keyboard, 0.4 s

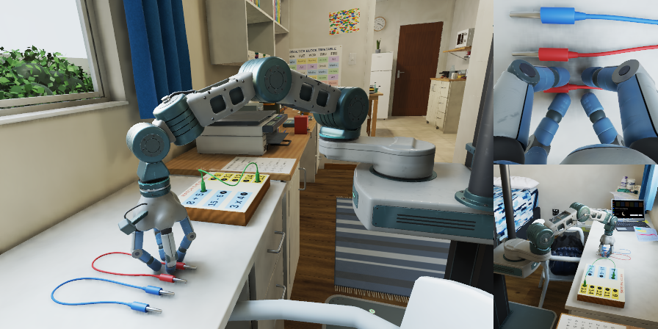R -193 371 527, 0 100 0, -48 0 88, 26, tips 0 -23 158, 23 0 157, 0 22 157, -22 0 157. Base. Camera 1140, -2 30 95, 100 5 0

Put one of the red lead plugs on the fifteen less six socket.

> d1 f3 x12 thumb 0 3 -1 index -4 0 -2 middle 0 -4 -2 ring 4 0 -2
